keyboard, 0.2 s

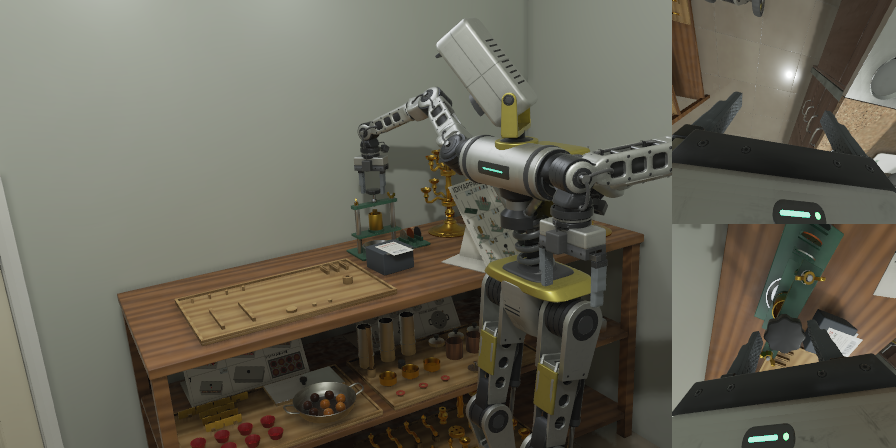R 83 544 2257, 0 100 0, 89 0 -45, 64. L 378 475 1097, 0 100 0, 42 0 -91, 110. Base. Camera 774, -2 28 96, 100 9 0

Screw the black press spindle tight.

R> f1 q24
